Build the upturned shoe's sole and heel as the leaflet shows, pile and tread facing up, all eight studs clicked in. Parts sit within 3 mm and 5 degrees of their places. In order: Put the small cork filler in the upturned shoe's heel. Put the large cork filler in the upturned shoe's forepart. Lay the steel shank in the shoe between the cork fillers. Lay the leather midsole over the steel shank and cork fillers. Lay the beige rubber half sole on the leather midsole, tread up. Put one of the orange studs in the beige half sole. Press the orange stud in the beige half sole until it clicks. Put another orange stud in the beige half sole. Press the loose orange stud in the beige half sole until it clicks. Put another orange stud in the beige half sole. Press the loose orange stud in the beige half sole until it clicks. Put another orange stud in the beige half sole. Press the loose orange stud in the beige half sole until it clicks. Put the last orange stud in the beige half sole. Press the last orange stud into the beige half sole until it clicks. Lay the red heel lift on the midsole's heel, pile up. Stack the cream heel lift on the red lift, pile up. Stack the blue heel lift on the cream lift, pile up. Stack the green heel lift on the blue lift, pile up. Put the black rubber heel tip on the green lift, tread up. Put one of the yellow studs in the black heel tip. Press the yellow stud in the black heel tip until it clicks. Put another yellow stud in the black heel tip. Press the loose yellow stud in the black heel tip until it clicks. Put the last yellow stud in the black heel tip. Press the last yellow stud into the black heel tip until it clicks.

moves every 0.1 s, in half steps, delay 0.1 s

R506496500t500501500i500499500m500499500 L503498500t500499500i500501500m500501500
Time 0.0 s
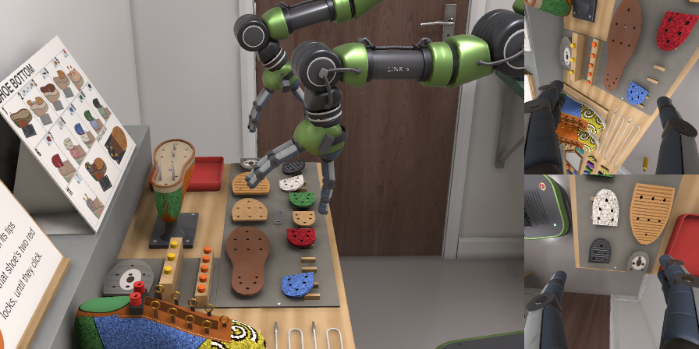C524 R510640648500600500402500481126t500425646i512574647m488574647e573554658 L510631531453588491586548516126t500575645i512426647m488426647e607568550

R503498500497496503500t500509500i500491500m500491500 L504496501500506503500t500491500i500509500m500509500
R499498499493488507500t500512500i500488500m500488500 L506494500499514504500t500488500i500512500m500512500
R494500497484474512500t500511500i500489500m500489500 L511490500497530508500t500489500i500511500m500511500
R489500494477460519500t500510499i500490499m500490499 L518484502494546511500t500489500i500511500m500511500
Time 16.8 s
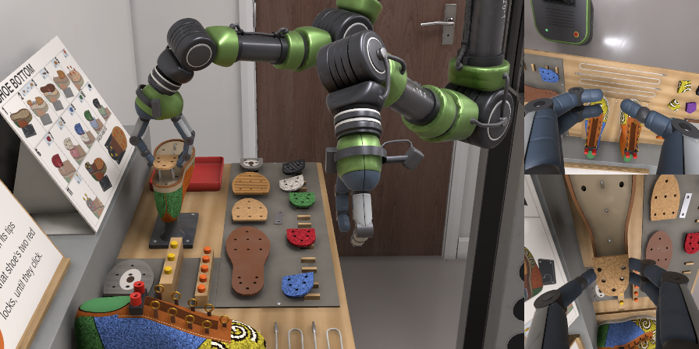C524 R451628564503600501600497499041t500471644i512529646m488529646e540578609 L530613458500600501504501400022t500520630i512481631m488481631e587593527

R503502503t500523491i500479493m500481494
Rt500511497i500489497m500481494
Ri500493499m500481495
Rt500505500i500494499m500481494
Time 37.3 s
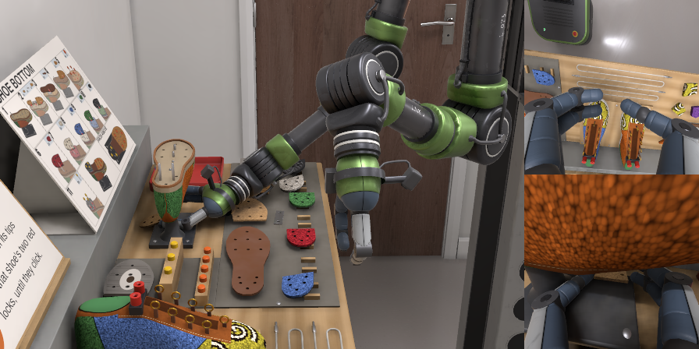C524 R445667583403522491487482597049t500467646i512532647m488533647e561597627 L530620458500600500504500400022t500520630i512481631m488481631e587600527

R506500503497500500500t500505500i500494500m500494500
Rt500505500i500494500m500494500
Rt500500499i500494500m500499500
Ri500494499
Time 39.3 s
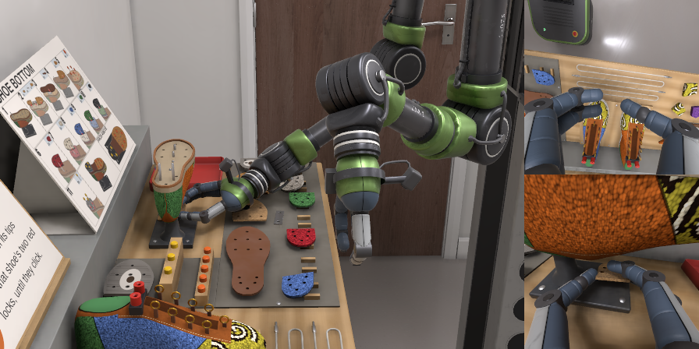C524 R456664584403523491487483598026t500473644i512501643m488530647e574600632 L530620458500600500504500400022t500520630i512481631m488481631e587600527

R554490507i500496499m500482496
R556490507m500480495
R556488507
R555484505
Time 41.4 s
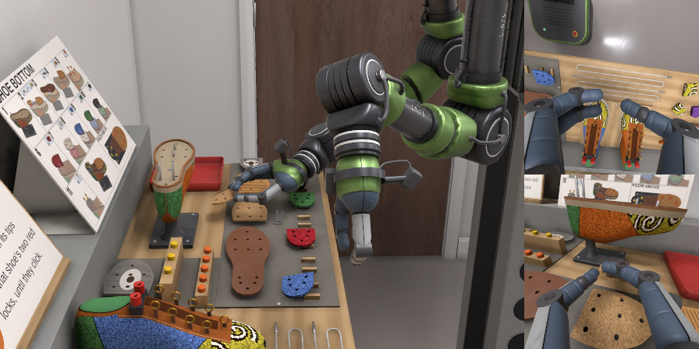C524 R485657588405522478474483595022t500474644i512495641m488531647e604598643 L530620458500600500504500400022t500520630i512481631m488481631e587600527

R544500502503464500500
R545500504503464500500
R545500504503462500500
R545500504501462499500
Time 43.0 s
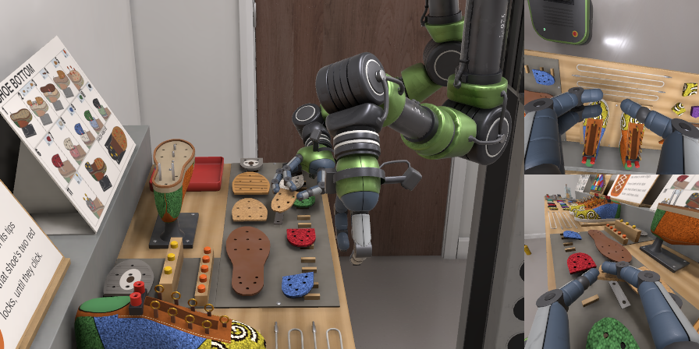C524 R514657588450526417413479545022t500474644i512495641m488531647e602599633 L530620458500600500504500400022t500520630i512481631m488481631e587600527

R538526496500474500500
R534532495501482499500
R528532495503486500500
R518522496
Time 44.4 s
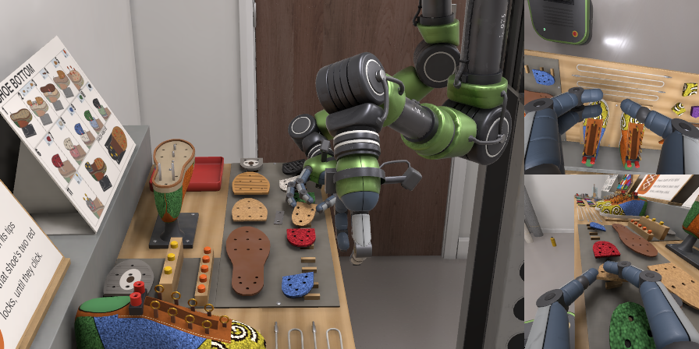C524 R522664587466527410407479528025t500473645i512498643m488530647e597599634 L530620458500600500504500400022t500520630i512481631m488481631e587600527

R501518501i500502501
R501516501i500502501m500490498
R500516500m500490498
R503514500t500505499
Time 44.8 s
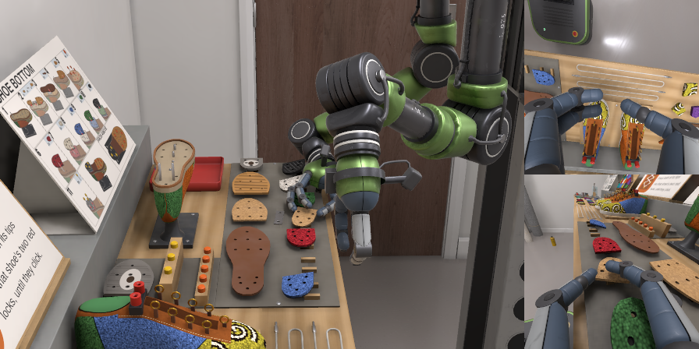C524 R522667587466527410407479528027t500471645i512501644m488530647e596600634 L530620458500600500504500400022t500520630i512481631m488481631e587600527

hold
hold
hold
hold
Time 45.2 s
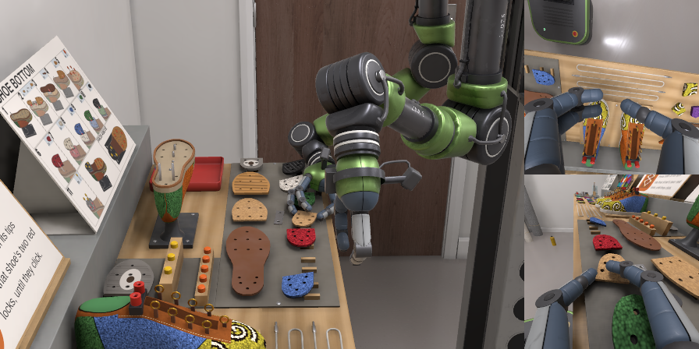C524 R523669587466527410407479528027t500471645i512501644m488530647e595600634 L530620458500600500504500400022t500520630i512481631m488481631e587600527

Rt500502499m500495499
Rt500499500m500499500
Rt500499500i500502500m500502500
Rt500498500i500503500m500503500
Rt500496500i500505500m500504500
Rt500492500i500514501m500507500
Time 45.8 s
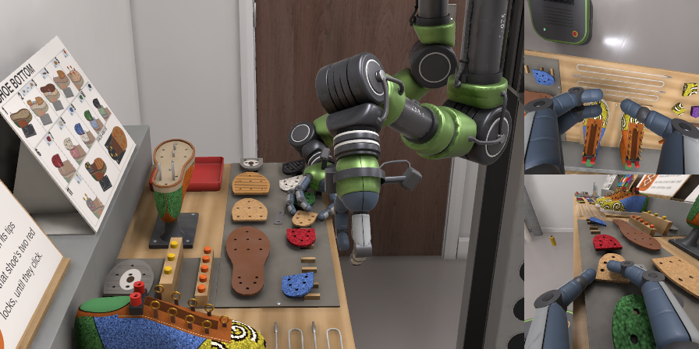C524 R523669587466527410407479528031t500469645i512503644m488532647e595600634 L530620458500600500504500400022t500520630i512481631m488481631e587600527

Rt500489500i500527502m500510500
Rt500493500i500529502m500506500
Rt500497500i500523502m500501500
Rm500497500
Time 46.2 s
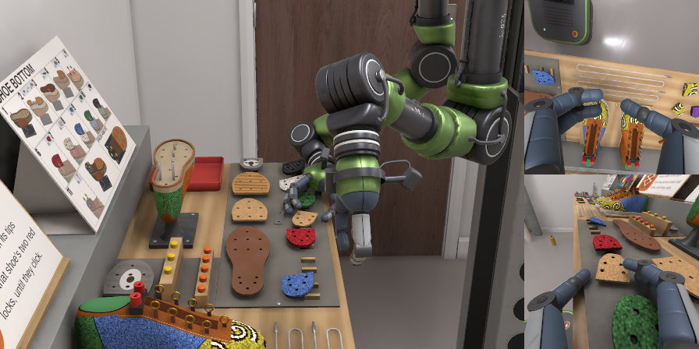C524 R523669587466527410407479528056t500461645i512528646m488540647e595600634 L530620458500600500504500400022t500520630i512481631m488481631e587600527

Ri500506500
hold
hold
R504486507
R505472514500500503500t500499501
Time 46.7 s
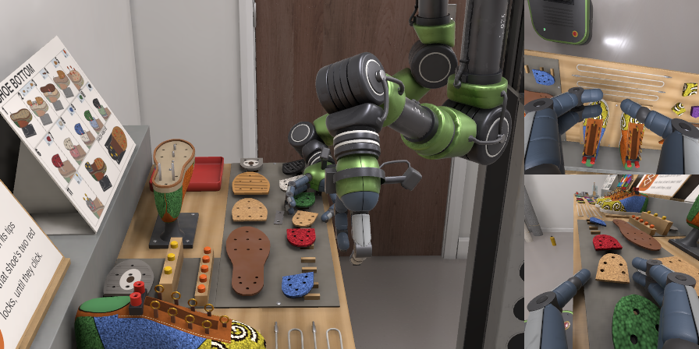C524 R523669587466527410407479528059t500461645i512537646m488537647e595600634 L530620458500600500504500400022t500520630i512481631m488481631e587600527

R505464514507494513500
R503464511515486527500t500501500
R499464504525478543500
R497462503532470556500
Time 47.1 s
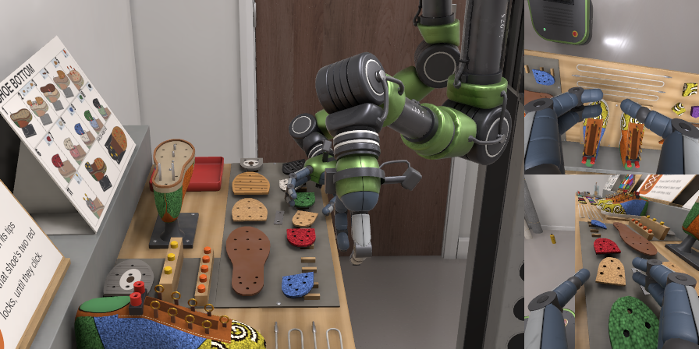C524 R523664589467528410407473525060t500460646i512537646m488537647e598599633 L530620458500600500504500400022t500520630i512481631m488481631e587600527

R496460501536464563500t500501500
R496460501538458566500
R496464499540454564500
R494466497540452562500
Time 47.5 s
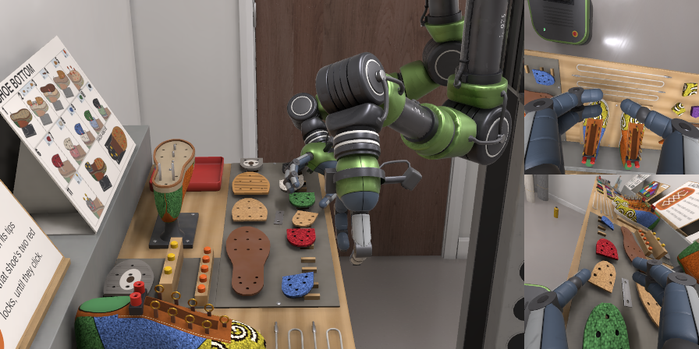C524 R522659589474535410418442501058t500462646i512537646m488537647e603598634 L530620458500600500504500400022t500520630i512481631m488481631e587600527

R496472496539450560500
R494474494537448559500
R496478493537444556500
R494480491539444554500
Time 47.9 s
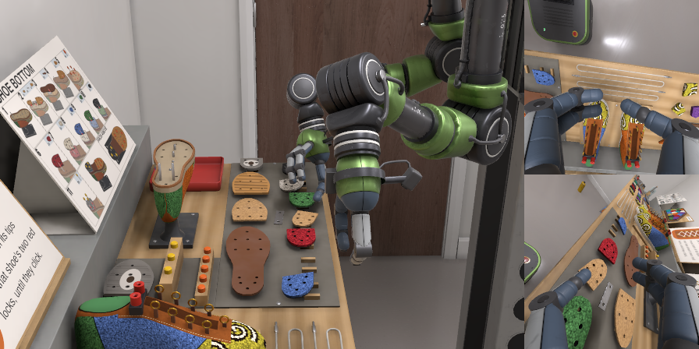C524 R522654588484547413446422467058t500462646i512537646m488537647e606598637 L530620458500600500504500400022t500520630i512481631m488481631e587600527

R494486491539442552500
R496490490539440549500
R496494490540438547500
R497498489540436545500
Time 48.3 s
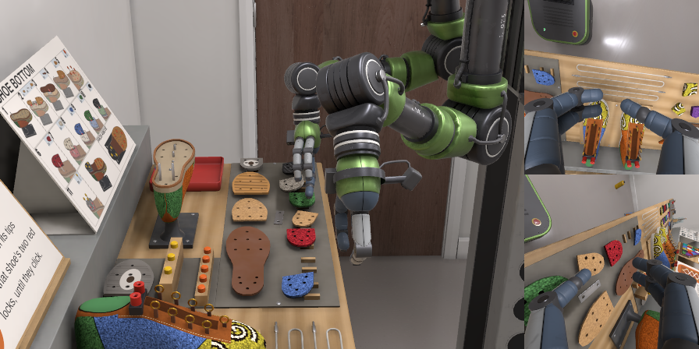C524 R521652587495562421485422439058t500462646i512537646m488537647e605598640 L530620458500600500504500400022t500520630i512481631m488481631e587600527

R496502487540436542500
R497506486540434539500
R497510486542434537500
R499514487543434536500
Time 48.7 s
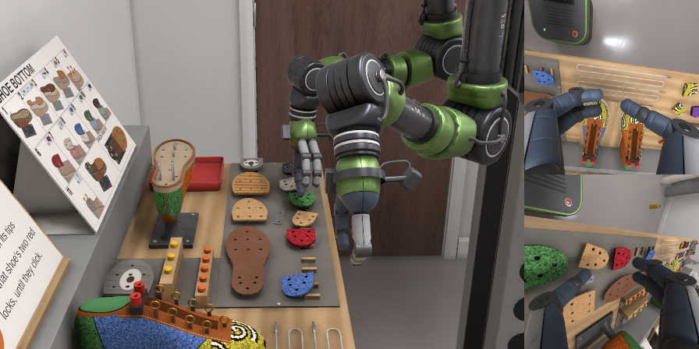C524 R521653585504578437527438426058t500462646i512537646m488537647e601598643 L530620458500600500504500400022t500520630i512481631m488481631e587600527

R500518486545434535500
R500522486546432530500
R502526487549432528500
R502528487549434525500
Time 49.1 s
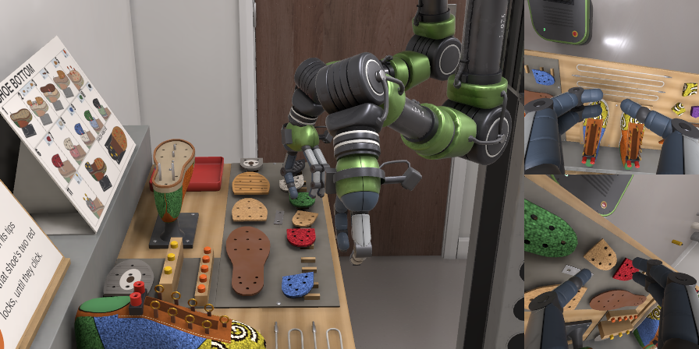C524 R520656584507592460563465431058t500462646i512537646m488537647e597599645 L530620458500600500504500400022t500520630i512481631m488481631e587600527

R503530489548438523500
R503528489544444519500
R503524492535456516500
R503518494524468510500
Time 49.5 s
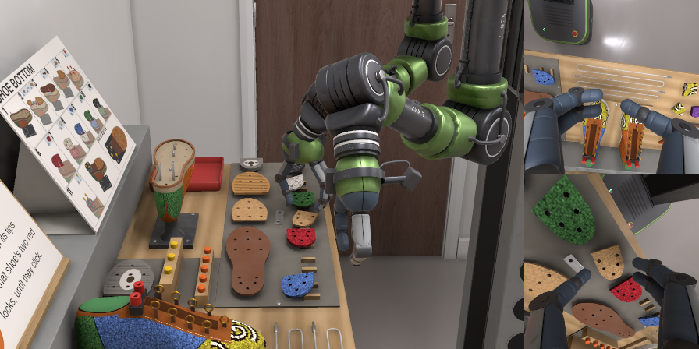C524 R520661582504599488587491452058t500462646i512537646m488537647e592600644 L530620458500600500504500400022t500520630i512481631m488481631e587600527

R503512500514482506500
hold
hold
hold
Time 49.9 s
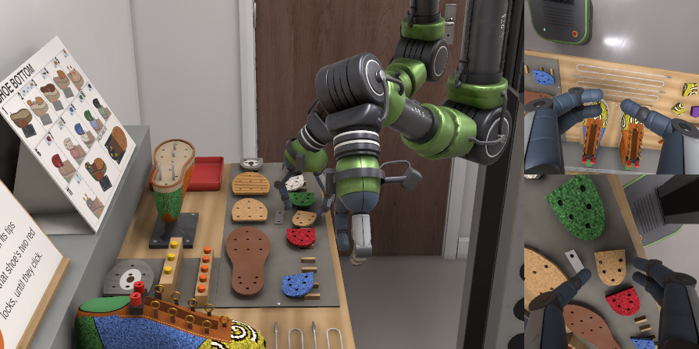C524 R520663582500600500594500465058t500462646i512537646m488537647e590600643 L530620458500600500504500400022t500520630i512481631m488481631e587600527

R500510500500498500500
R500522500
R500528500
R501528499
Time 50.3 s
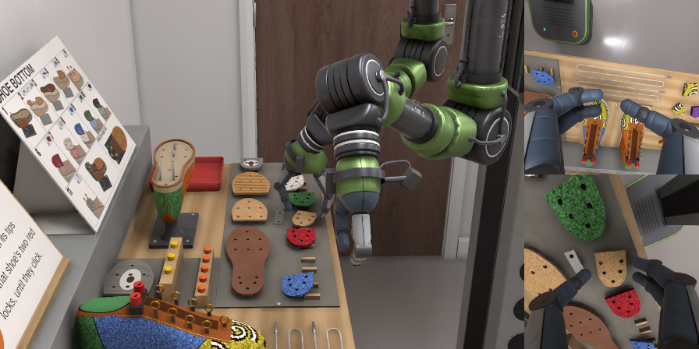C524 R520665582500600500594500466058t500462646i512537646m488537647e590600643 L530620458500600500504500400022t500520630i512481631m488481631e587600527

R501520499
hold
R501504501
hold
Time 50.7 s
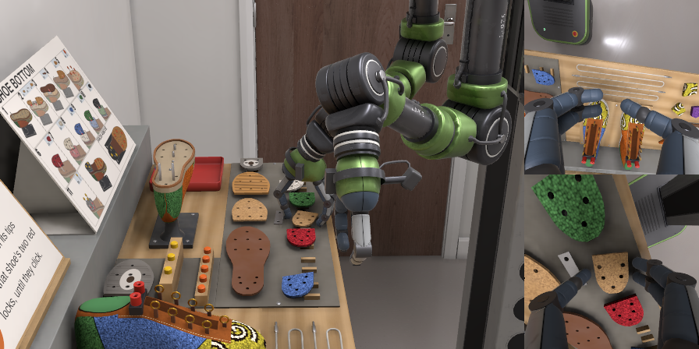C524 R520669582500600500594500466058t500462646i512537646m488537647e589600642 L530620458500600500504500400022t500520630i512481631m488481631e587600527

hold
Rt500505500i500495500m500495500
hold
Rt500505500i500495500m500495500
Rt500505500i500495500m500495500
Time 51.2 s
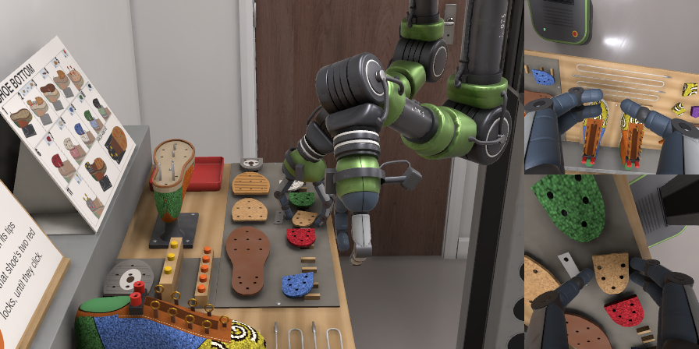C524 R520669582500600500594500466051t500466646i512533646m488533647e590600642 L530620458500600500504500400022t500520630i512481631m488481631e587600527

Rt500505500i500495500m500495500
Rt500505500i500495500m500494500
Rt500501500i500499500m500499500
Rt500511497i500493498m500492498
Rt500521493i500485496m500485495
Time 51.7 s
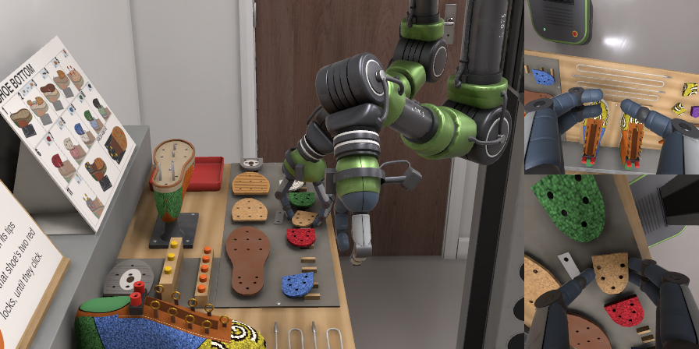C524 R520669582500600500594500466044t500469646i512530647m488530647e590600642 L530620458500600500504500400022t500520630i512481631m488481631e587600527

Rt500528489i500479494m500479493
R501484501
R500460500i500478494m500478494
R490430496500496500500t500525491m500477493
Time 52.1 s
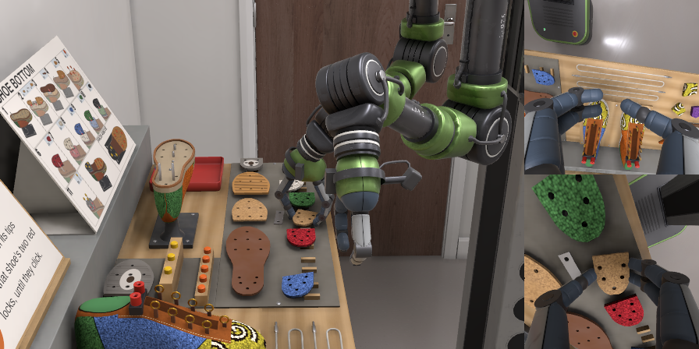C524 R520668582500600500594500466041t500472644i512529646m488530646e590600642 L530620458500600500504500400022t500520630i512481631m488481631e587600527

R472408488500492500500
R449396479500488500500
R428392472500482500500
R413390465501480501500
